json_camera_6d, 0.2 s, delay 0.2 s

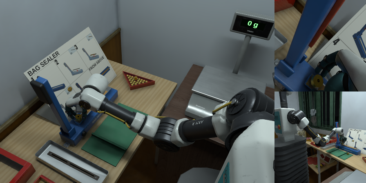R -251 106 1014, 0 72 69, -94 -24 25, 32, tips 15 23 125, 24 70 126, 6 70 125, -10 41 61, -22 40 55. Base. Camera 1722, 0 -72 -69
{"arm": {"position": [-0.251, 0.106, 1.014], "rotation": [-0.343, 0.650, -0.678, -0.939, -0.237, 0.248], "gripper": 0.032, "thumb": [0.015, 0.023, 0.125], "index": [0.024, 0.070, 0.126], "middle": [0.006, 0.070, 0.125], "ring": [-0.010, 0.041, 0.061], "little": [-0.022, 0.040, 0.055]}, "base": [0.000, 0.000, 0.000]}

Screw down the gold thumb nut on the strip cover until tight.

{"arm": {"position": [-0.251, 0.101, 1.019], "rotation": [-0.343, 0.650, -0.678, -0.939, -0.238, 0.248], "gripper": 0.032, "thumb": [0.015, 0.023, 0.125], "index": [0.024, 0.071, 0.126], "middle": [0.006, 0.070, 0.126], "ring": [-0.010, 0.041, 0.064], "little": [-0.022, 0.041, 0.058]}, "base": [0.000, 0.000, 0.000]}
